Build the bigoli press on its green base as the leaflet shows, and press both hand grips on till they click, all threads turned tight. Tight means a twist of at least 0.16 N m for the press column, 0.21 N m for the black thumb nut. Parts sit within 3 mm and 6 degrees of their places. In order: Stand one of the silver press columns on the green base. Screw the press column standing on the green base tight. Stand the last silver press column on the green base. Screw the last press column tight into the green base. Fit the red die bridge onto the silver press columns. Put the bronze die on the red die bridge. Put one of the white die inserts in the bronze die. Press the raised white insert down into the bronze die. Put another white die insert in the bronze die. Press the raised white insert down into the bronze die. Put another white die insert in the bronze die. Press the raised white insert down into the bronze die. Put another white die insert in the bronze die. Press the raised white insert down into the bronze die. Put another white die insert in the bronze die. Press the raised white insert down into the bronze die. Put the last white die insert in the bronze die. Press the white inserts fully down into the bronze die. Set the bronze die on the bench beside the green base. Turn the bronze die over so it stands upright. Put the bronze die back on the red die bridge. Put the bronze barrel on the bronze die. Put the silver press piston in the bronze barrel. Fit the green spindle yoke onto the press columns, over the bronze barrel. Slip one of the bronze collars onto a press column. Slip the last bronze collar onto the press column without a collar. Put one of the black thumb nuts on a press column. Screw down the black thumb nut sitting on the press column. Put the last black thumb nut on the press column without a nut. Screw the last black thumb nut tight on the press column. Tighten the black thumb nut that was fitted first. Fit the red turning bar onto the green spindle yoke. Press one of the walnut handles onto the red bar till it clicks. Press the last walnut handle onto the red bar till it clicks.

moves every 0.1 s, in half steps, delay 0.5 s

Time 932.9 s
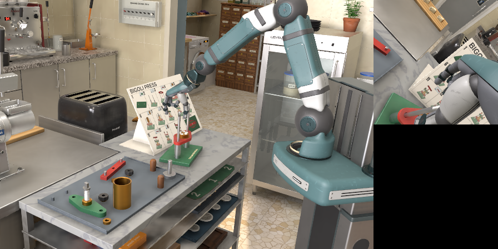C519 R494616607504600508411500547045t515506624i515588626m506543574e578512552

R459520404496482501500
R456520403497482502500
R458522402497482502500
R459522404497482500500
R459522404497482500500
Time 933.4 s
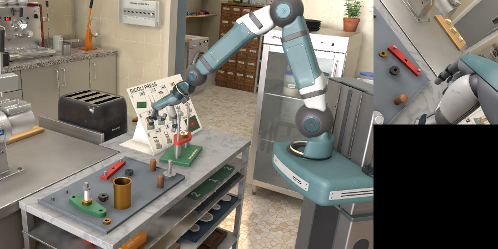C519 R484622582502600506405500531045t515506624i515588626m506543574e574512547

R459520404496484501500
R460520402497484502500
R462520404497484502500
R462520404496484501500
R462520408497486500500
